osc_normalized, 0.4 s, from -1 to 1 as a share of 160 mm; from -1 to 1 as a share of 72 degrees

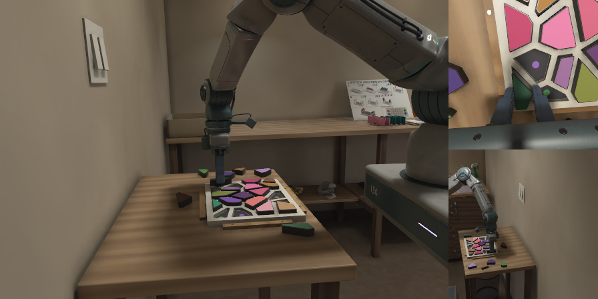R 514 -227 38, 0 1 -100, -8 100 1, 26. Base. Camera 494 641 288, 1 -98 -20, -100 0 -3

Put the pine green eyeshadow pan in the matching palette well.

[-0.001, 0.002, -0.043, 0.000, 0.000, 0.000, 0.64, 0.000, 0.000, 0.000]
